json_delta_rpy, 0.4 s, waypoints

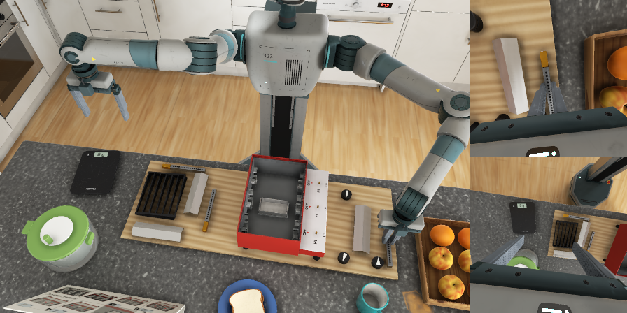R 517 -545 1316, 0 0 -100, 0 100 0, 128. L 643 435 949, -1 0 -100, -1 100 0, 15. Base. Camera 1288 76 2193, -59 -15 -79, -18 98 -5

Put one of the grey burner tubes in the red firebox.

{"right": {"rotation": {"roll": 0.0, "pitch": -0.1, "yaw": 0.0}}, "left": {"position": {"x": -3.3, "y": -11.4, "z": 149.6}, "rotation": {"roll": -0.1, "pitch": -0.2, "yaw": -7.0}, "grip": 0.00}, "base": {"forward": -0.1, "left": 0.0, "turn_left": 0.0}}
